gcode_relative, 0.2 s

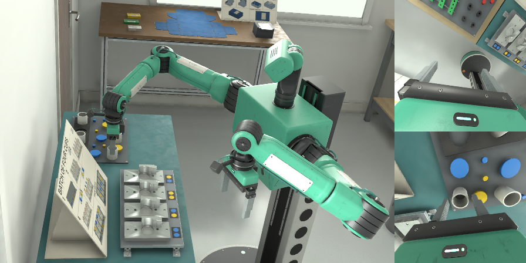R 557 -380 50, -1 0 -100, -34 -94 0, 58. L 474 379 337, 0 0 -100, 0 -100 0, 110. Camera 1174 1302 1228, -44 -74 -51, -89 45 12

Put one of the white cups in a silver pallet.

T1 G91 G1 X0.0 Y0.5 Z-0.1 A-0.2 B-0.2 C0.0 S18.6
